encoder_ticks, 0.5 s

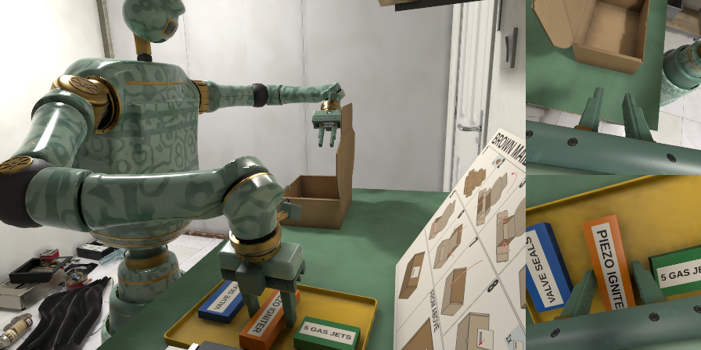R joints 60 58 -54 85 113 -100 -33, 517 -376 21, 4 22 -97, 99 -12 1, 50. L joints 93 72 -86 80 162 -103 -55, 482 384 159, -2 -67 -74, -100 2 1, 27. Torso joints 297. Base. Camera 676 -833 349, -32 92 -23, 95 32 -6
2731,2713,1433,3012,3336,907,1677,50,3102,2872,1073,2955,3894,882,1427,27,297,0,0,2048

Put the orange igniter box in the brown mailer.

2730,2713,1432,3015,3331,909,1679,31,3102,2872,1073,2955,3894,882,1427,27,297,0,0,2048
